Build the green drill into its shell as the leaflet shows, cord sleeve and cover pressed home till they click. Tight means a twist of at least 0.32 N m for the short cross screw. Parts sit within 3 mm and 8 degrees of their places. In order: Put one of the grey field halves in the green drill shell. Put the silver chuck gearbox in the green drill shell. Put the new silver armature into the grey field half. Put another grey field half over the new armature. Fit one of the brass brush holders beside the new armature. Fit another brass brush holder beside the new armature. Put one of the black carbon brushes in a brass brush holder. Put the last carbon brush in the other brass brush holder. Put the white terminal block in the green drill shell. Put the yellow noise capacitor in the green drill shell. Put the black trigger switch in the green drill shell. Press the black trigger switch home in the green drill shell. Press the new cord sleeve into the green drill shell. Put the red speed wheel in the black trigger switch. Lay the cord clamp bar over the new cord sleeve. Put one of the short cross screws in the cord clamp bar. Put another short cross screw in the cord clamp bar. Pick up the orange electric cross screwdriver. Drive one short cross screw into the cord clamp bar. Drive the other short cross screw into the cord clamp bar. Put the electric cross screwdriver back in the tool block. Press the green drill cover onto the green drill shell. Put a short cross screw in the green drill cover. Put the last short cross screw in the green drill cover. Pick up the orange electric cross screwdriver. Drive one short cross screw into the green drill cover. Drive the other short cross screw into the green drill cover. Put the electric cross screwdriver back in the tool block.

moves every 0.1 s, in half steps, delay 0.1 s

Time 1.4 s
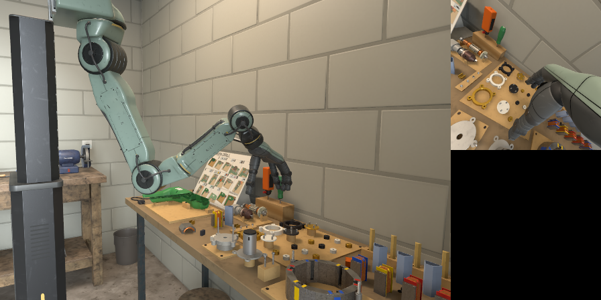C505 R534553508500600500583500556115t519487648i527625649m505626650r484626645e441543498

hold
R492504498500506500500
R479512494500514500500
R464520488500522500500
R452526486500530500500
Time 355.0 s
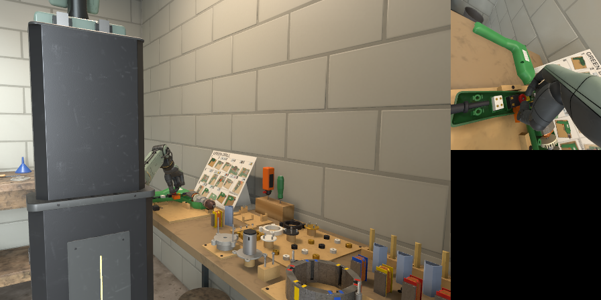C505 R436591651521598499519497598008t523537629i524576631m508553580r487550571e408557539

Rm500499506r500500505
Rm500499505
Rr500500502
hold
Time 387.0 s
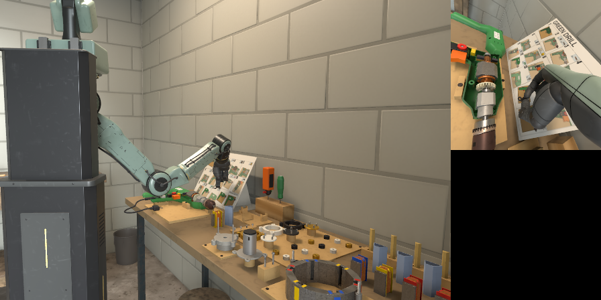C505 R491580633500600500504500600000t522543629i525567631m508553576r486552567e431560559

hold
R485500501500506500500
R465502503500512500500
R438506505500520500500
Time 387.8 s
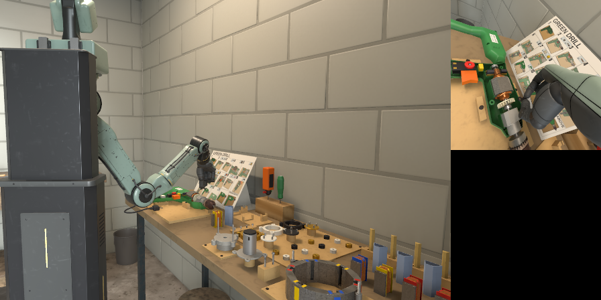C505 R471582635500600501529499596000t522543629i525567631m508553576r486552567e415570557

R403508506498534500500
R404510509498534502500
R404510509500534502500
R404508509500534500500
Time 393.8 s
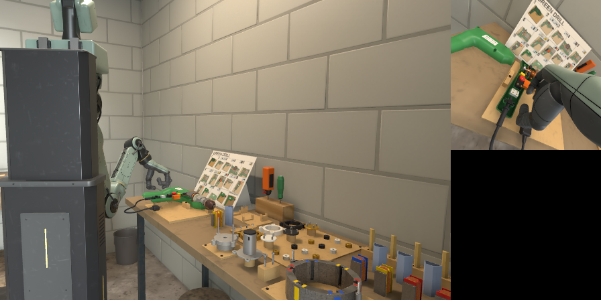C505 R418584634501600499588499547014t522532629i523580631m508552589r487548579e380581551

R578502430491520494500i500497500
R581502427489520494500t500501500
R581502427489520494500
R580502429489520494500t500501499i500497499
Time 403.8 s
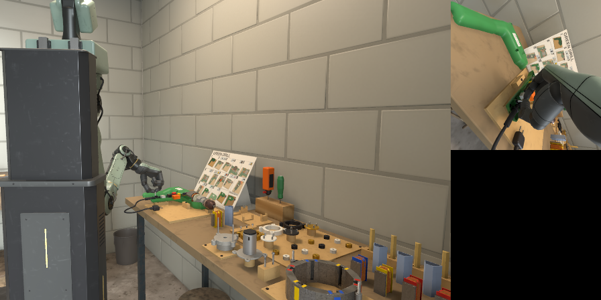C505 R412589641538589476569490572000t522543629i525564631m508553582r487549574e374580555

R500508500
R500506500
hold
hold
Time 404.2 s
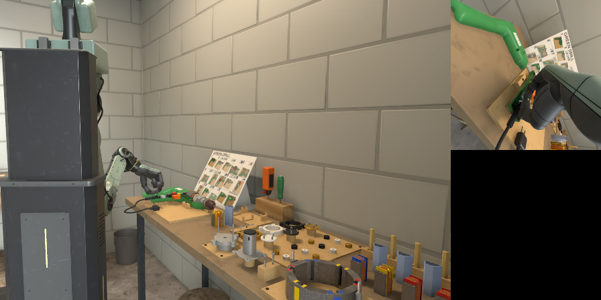C505 R412591642538589476569489572000t522543629i525564631m508553582r487549574e374580554

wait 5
R500504500
R500506500
Rt500501500i500499500
R500502500t500499500i500501500
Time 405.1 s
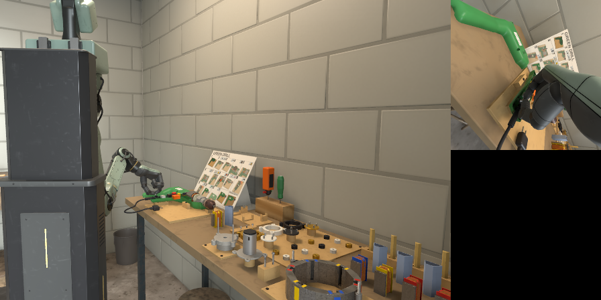C505 R412591642538589476569489572000t522543629i525564631m508553582r487549574e374580554

hold
Rt500498500i500502500
Rt500497500i499506500m500500502r500500502
Rt500494500i499509500m500499504r500499504
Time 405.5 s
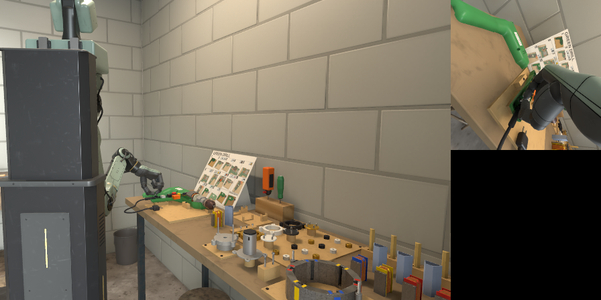C505 R412592642538589476569489572000t522541629i525565631m508553582r487549574e374580554

Rt500494500i499509500m500498505r500499505
Rt500497500m500499504
Rm499501503r500500502
Rt500501500
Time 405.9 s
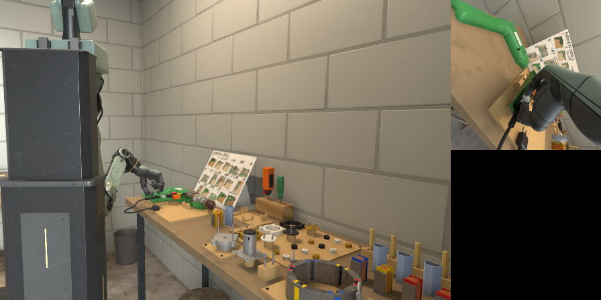C505 R412592642538589476569489572009t522536629i524575631m508552588r487548579e374580554

Rt500501500m500501502
Rm500500501
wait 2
R500484498
R505470495
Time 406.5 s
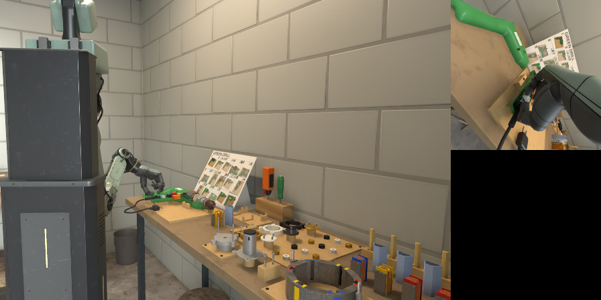C505 R412591642538589476569490572008t522537629i524576631m508553590r487548579e374580554

R522468482500504500500
R541474468500508500500
R561478451500512500500
R574482440498516502500
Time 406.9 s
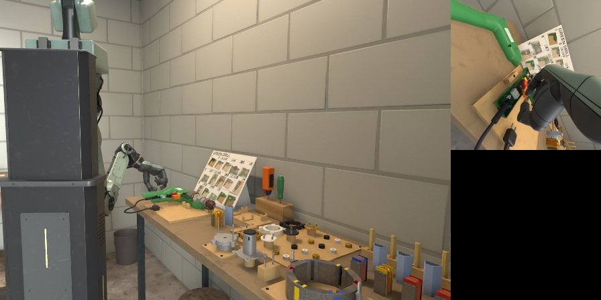C505 R419585636537589475571489569008t522537629i524576631m508553590r487548579e375580554

R579484435498516502500
R579484435500516500500
R579484435500516500500
R579484435498516500500
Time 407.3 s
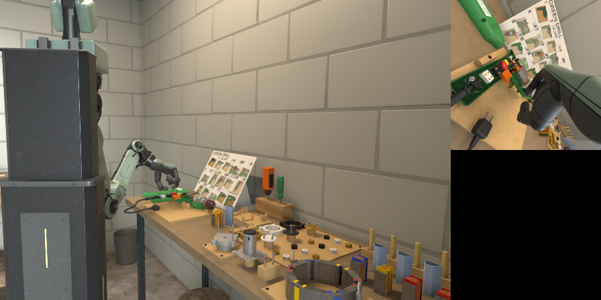C505 R436581622533590471580491560008t522537629i524576631m508553590r487548579e380581550

R579486437498516500500
R579488437498516500500
R581492435498516498500
R581494435500516498500
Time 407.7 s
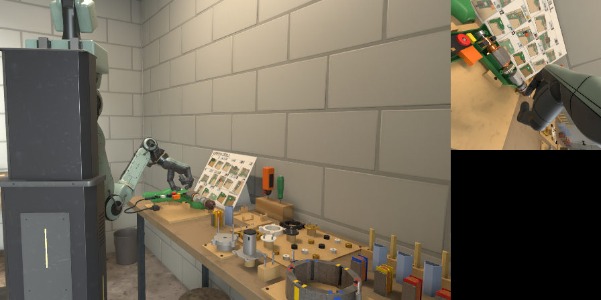C505 R454578607528590466586492550008t522537629i524576631m508553590r487548579e385582547

R579498435500516500500
R581500437500516500500
R581502437498516500500
R581506435498516500500
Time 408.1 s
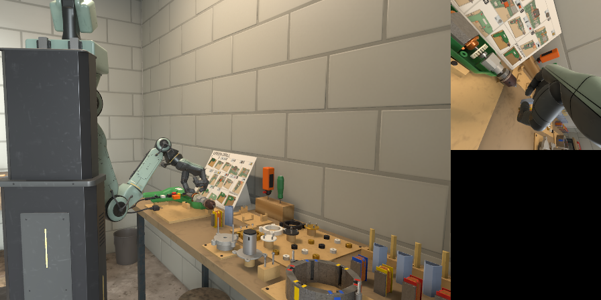C505 R472578593523590464592492539008t522537629i524576631m508553590r487548579e391581545

R579510435500514500500
R581510435500514498500
R581514435500516498500
R579516437500516500500
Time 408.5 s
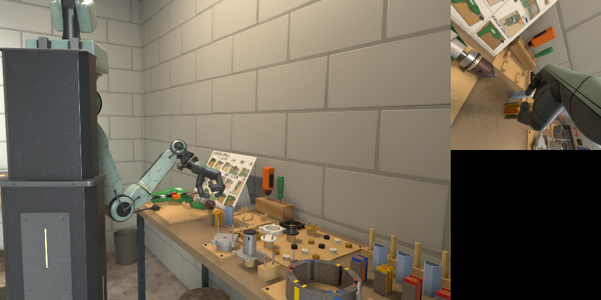C505 R489580578518590461596493528008t522537629i524576631m508553590r487548579e398580543

R579516437500516500500
R579516437500514498500
R578516439500514498500
R573516444498514500500
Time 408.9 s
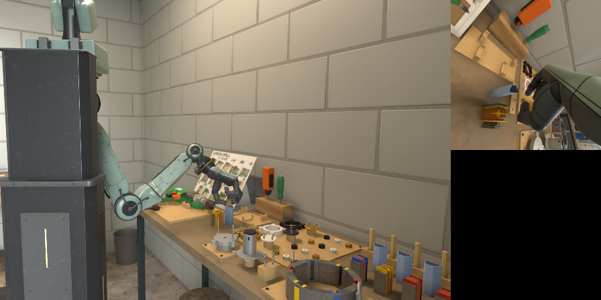C505 R507584563512591460599494516008t522537629i524576631m508553590r487548579e406578541

R554512458498510500500
R534508474500506498500
R514502491
R502500498
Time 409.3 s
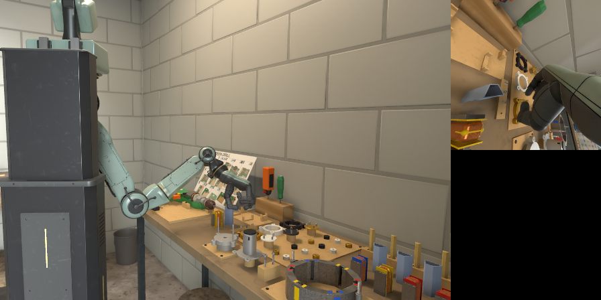C505 R517586555509591459599494509008t522537629i524576631m508553590r487548579e413576540

R500500502
hold
hold
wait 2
R500514502
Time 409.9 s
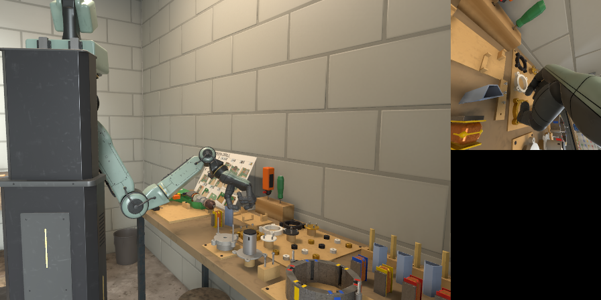C505 R517586555510591459599494509008t522537629i524576631m508553590r487548579e413576540

R500530502
R500544502
R502548502
R502550500
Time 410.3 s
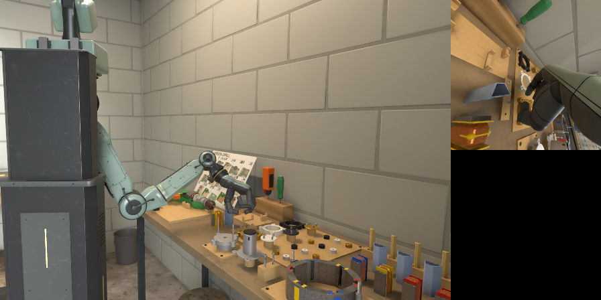C505 R517592555509590458599494509008t522537629i524576631m508553590r487548579e411577539

R500546500
R498536500
R500524500
R500514500
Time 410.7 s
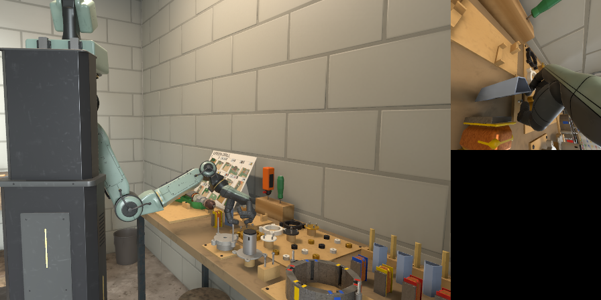C505 R517602555509590458599494509008t522537629i524576631m508553590r487548579e408578538

hold
hold
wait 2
Rt500503500i500496500
Rt500504500i500495500
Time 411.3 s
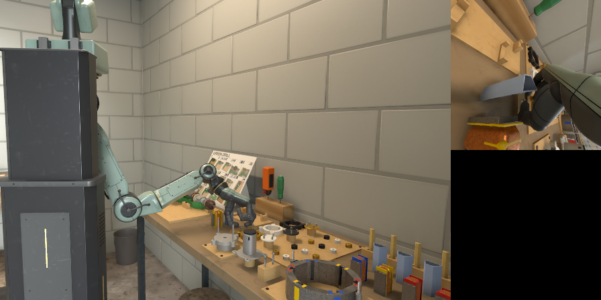C505 R517604555510591459599494509008t522537629i524576631m508553590r487548579e408578538

Ri501495500
Rt500502500i501494500
Rt500502500i501494500
Rt500503500i500494500
